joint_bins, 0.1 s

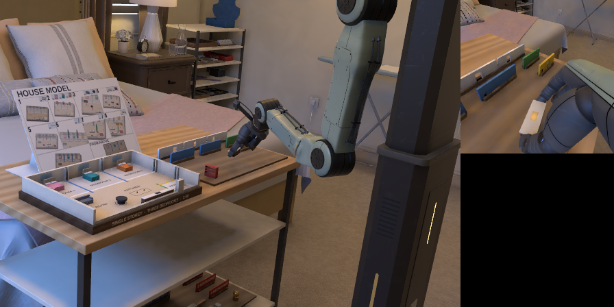R joints 24 -1 104 -11 -58 60, 586 -229 69, 49 16 -86, 31 -95 0, 37, tips 20 18 149, 19 93 150, 8 54 76, -13 52 68. Torso joints 725. Base. Camera -541 1330 658, 57 -77 -30, -78 -61 10

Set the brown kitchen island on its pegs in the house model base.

127 128 129 128 127 128 48 128 128 128 128 128 128 128 128 128 128 128 128 128 128 128 128
